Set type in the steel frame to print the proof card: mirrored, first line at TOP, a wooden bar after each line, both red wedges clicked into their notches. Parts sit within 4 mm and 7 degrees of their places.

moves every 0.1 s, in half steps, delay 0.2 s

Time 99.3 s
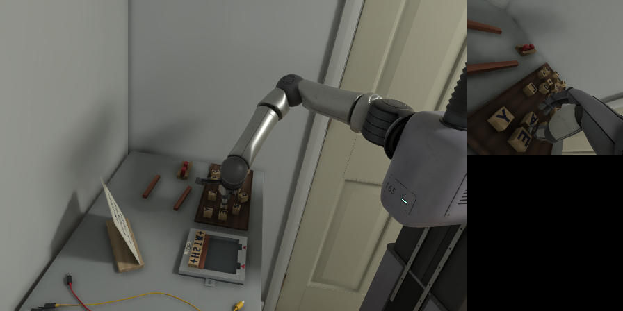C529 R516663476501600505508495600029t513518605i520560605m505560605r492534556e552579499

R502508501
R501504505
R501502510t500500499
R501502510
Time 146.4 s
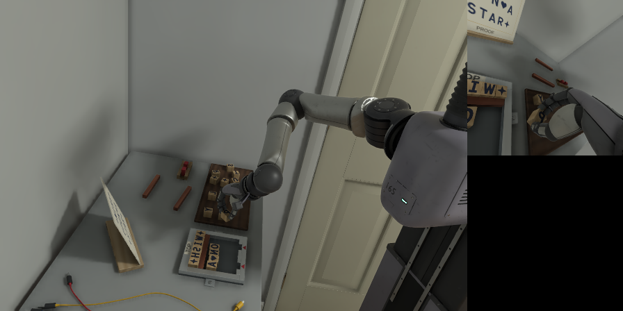C529 R517657453497600504433495574020t512524605i520557605m505557605r492536547e557590501

R488506458500452500500
R486506457500452500500
R488506458500452500500e502504501
R488506461500452500500
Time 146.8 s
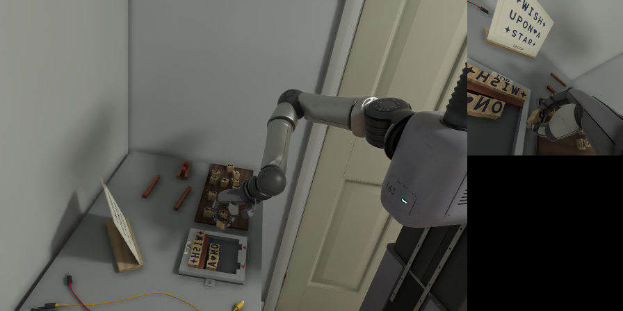C529 R515658445495600503415494553020t512524605i520557605m505557605r492536547e556590501

R491506467500454500500
R494504475500458500500
R495502481500464500500
R497500489499474502500
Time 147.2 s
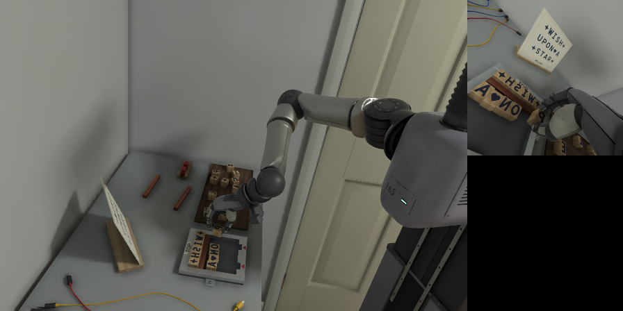C529 R512660439495600501404495526020t512524605i520557605m505557605r492536547e556590501

R500500493499484502500
hold
R499498497500496500500
hold
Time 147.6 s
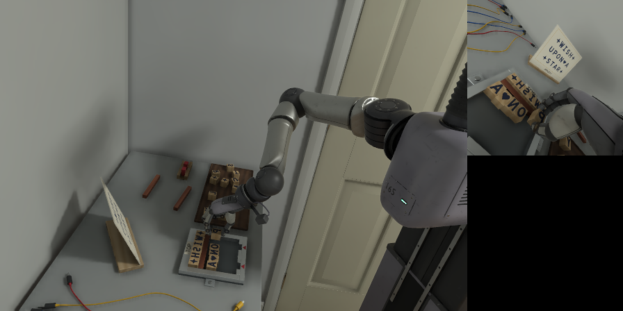C529 R512660436494600500401494509020t512524605i520557605m505557605r492536547e557589502

Rt499508498i500495499
hold
hold
R503506499
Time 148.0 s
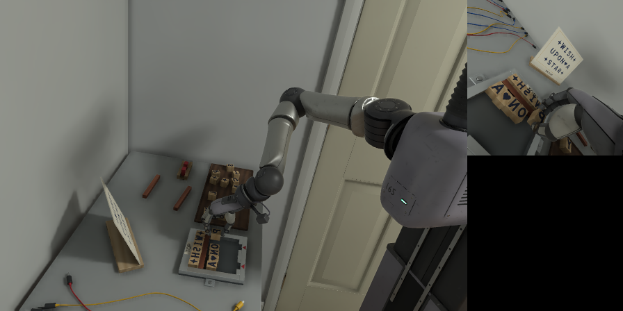C529 R512660436494600500400494507020t512524605i520557605m505557605r492536547e558589502

R504514498501502498500
R504524498t502508498
R502530497
R501528498
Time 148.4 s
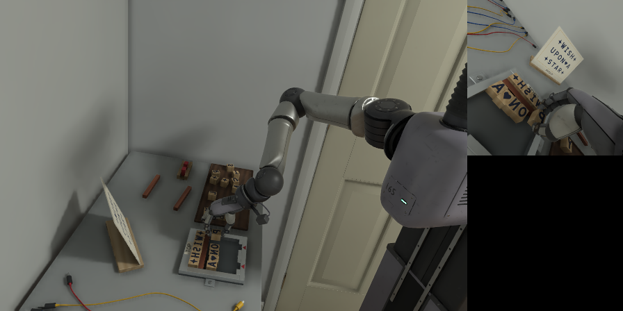C529 R512661436495600500400495508020t511524605i520556605m505557605r492536547e557590502

R502524497
R501516494
R501510491t501507498i499497499m500497499
Rt500502500i500499500m500499500
